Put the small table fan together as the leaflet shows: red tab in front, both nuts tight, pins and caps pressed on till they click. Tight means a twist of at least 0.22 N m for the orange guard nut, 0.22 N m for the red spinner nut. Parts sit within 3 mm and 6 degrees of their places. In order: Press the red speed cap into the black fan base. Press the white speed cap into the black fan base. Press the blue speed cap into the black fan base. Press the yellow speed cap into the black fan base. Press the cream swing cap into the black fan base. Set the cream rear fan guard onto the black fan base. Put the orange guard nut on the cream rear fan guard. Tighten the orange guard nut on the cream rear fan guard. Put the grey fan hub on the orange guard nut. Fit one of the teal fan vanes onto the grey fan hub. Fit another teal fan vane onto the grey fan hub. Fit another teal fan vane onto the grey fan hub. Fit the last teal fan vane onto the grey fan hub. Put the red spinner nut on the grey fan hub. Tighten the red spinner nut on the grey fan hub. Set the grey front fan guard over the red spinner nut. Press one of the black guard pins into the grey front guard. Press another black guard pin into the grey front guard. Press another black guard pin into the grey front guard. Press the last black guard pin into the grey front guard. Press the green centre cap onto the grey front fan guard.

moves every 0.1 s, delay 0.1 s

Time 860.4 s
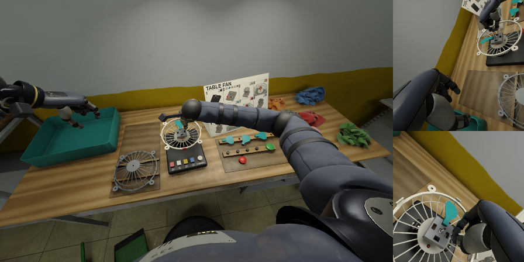C551 R484625362500600500473500596000t515542623i517553624m506543573r490541565l478539559e571582327 L400588336493600505442500418026t515481624i515424625m506456574r490460566l479461560e361557244

R527489499499493498500t503520491i503481491m500500497r500500497l501501498
R544489498498489497500t502518492i502482491m500500497l501501498
R555493497497486496500t500495502i499503502m500499504r500500502l500499504e554483482
R560497497497484496500m500500506l500499504e557481476
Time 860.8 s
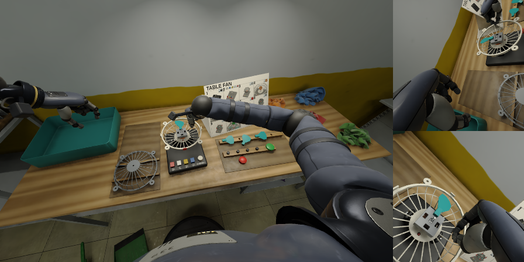C551 R498622362504600498462503593000t514543623i517552624m506544568r490540561l479540555e588577322 L400588336493600505442500418026t515481624i515424625m506456574r490460566l479461560e361557243

R560499497497484496500i499503501
R560504497497484495500m500501502r500500502
R559508497497485495500r500500502l500500501
R559513497498485495500r500500502
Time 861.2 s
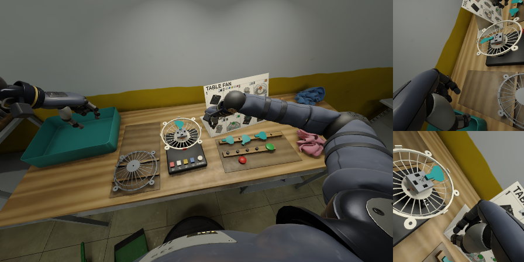C551 R520622360511599497444509583000t515539625i516555625m506544574r490540564l479539559e604572312 L400588336493600505442500418026t515481624i515424625m506456574r490460566l479461560e361557243

R558516497499485495500
R557520497499485495500
R556522497499486495500
R550526497499487495500
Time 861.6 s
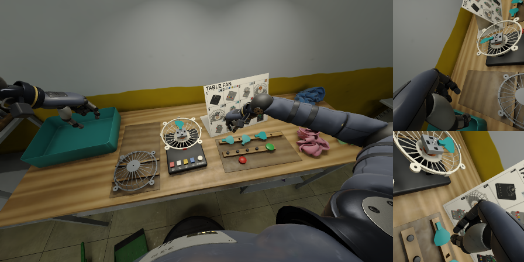C551 R548630359519598498427516566000t515539625i516555625m506544574r490540566l479539560e621567295 L400588336493600505442500418026t515481624i515424625m506456574r490460566l479461560e361557243

R541528497500490496500
R525529498500494498500
R510527499500497499500
R501517500
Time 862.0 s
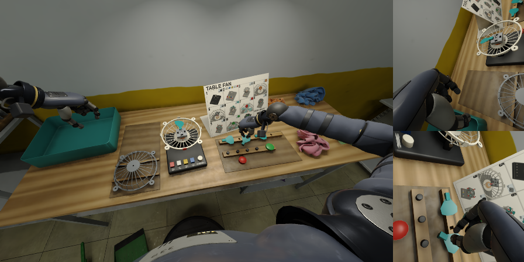C551 R563640358524597500420519557000t515538625i516555625m506544574r490540566l479539560e624566290 L400588336493600505442500418026t515481624i515424625m506456574r490460566l479461560e361557244

hold
hold
hold
hold
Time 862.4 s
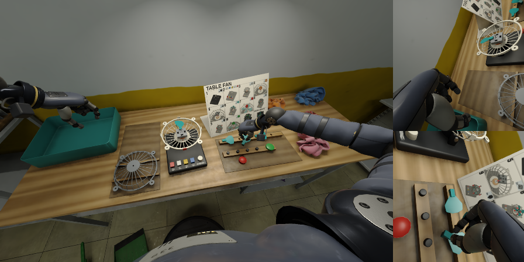C551 R563644358524597501420520556000t515538625i516555625m506544574r490540566l479539560e623568291 L400588336493600505442500418026t515481624i515424625m506456574r490460566l479461560e361557243

Rt500496500i499504500
Rt501488500i499512500
hold
hold
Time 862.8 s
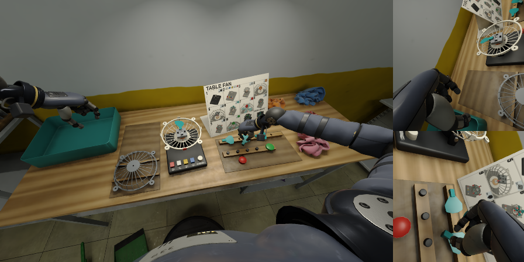C551 R563644358524597501420520556006t515532625i515562625m506544575r490540566l479539560e623568291 L400588336493600505442500418026t515481624i515424625m506456574r490460566l479461560e361557243

hold
Rt500499500
R501502501
R501512503499501497500e495502508
R502522504498501495500
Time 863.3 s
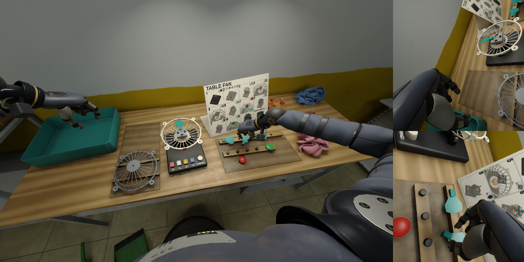C551 R564645359524597500420520557014t515526625i515567625m506544575r490540566l479539560e622568292 L400588336493600505442500418026t515481624i515424625m506456574r490460566l479461560e361557244

R501525504
R501523501
R501514500500500499500
R501506499
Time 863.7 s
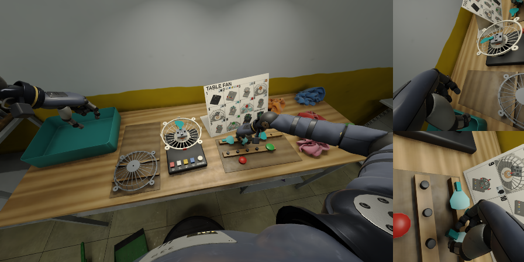C551 R564654360528596499421524557012t515526625i516564625m506544574r490540566l479539560e620571294 L400588336493600505442500418026t515481624i515424625m506456574r490460566l479461560e361557243

R500501501i499504501
Ri499505501
Rt499505500i499500501
Rt500506500i500498501
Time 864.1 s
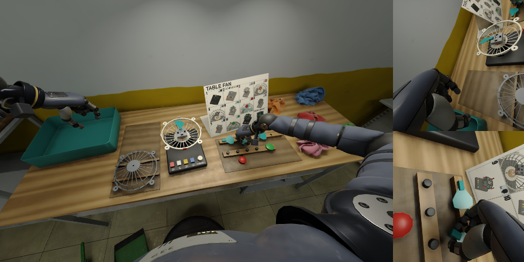C551 R564655360529596499421525557012t515527625i516564625m506544574r490540566l479539560e620571295 L400588337493600505442500418026t515481624i515424625m506456574r490460566l479461560e361557244

Rt500506500i500497501
Rt500506500i500495500
Rt500505500i501494500
Rt500505500
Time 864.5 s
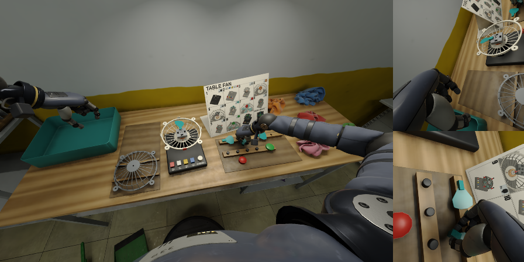C551 R564656360529596498421525557004t515533625i516561626m506544574r490540566l479539560e620572295 L400588336493600505442500418026t515481624i515424625m506456574r490460566l479461560e361557243

Rt501510496i502489496m500500499r500500499l500500499
Rt502520492i503479491m500500497r500500497l501500497
Rt503523490i504477489
Rt503525489i505476489m500500497r500500497
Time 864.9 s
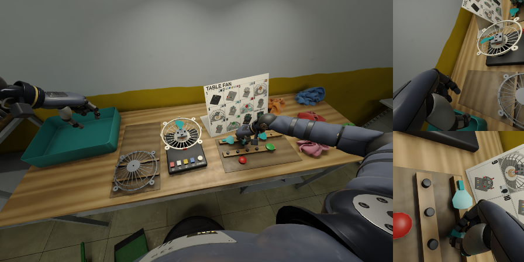C551 R564655360529596498421525557001t515535624i516558625m506544573r490540564l479539558e620572295 L400588336493600505442500418026t515481624i515424625m506456574r490460566l479461560e361557243

Rt503527489i505475488m500500497r500500497l501500497
Rt503527488i505474487m500500497
R500499500m500500497r500500497
R500496500m500500497r500500497l500500498
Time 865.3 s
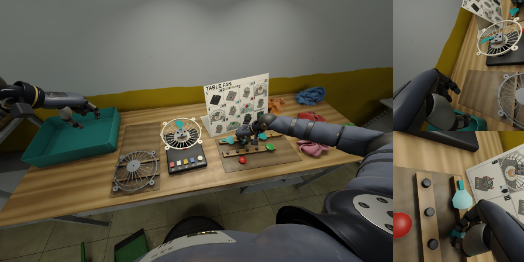C551 R564655360529596498421525557001t515535624i516558625m506544570r490540561l479539555e620572295 L400588336493600505442500418026t515481624i515424625m506456574r490460566l479461560e361557243

R500493500m500500497l500500498
R500489500
R500486500m500500497r500501498l500501498
R500484500
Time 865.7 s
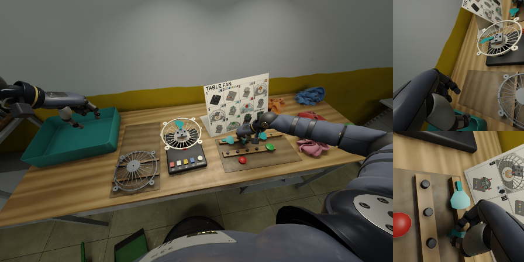C551 R564652360529596499421525557000t515536624i517558625m506544566r490540558l479539553e621570294 L400588336493600505442500418026t515481624i515424625m506456574r490460566l479461560e361557243

R500483499
R500485500m500501498r499501499l500501499
R500489500
R500494500
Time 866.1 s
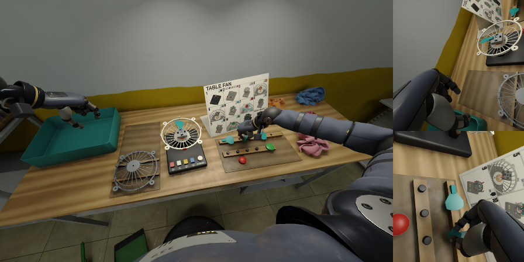C551 R564646360529596499421525557001t515536624i517558625m507544564r490541557l479540551e622568293 L400588336493600505442500418026t515481624i515424625m506456574r490460566l479461560e361557243

Rr500502499l500501500
hold
hold
R490489500500504502500
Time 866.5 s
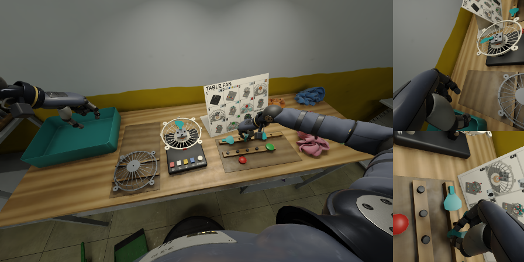C551 R564644360529596498421525557001t515536624i517558625m507545563r490543556l478542551e622568293 L400588336493600505442500418026t515481624i515424625m506456574r490460566l479461560e361557243

R479478501500509504500
R463474502501515506500
R452476502502520508500
R446476502503523509500
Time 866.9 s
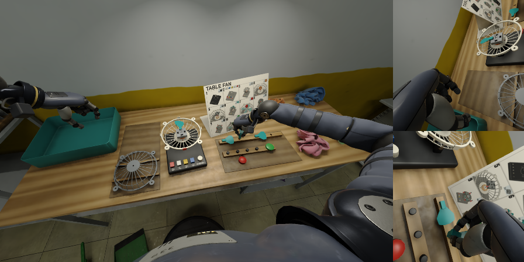C551 R550635360520598495433517572001t515536624i517558625m507545563r490543556l478542551e619569297 L400588336493600505442500418026t515481624i515424625m506456574r490460566l479461560e361557244

R445477502503523509500t505526489e479508525
R444478502504521508500e473509529
R443481501504518507500e467512531
R442483501503515505500e461513533
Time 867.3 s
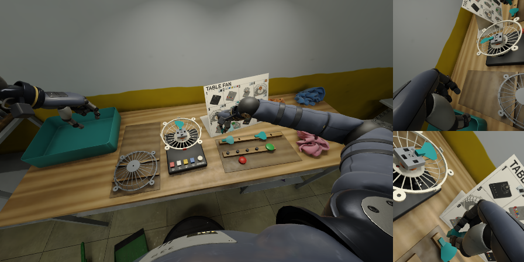C551 R529627361508600496454508588001t516535624i517558625m507545563r490543556l478542551e611572306 L400588336493600505442500418026t515481624i515424625m506456574r490460566l479461560e361557243

R441486501503512504500e455512533
R441489502503509503500
R441491502502506502500
R442494501501505501500
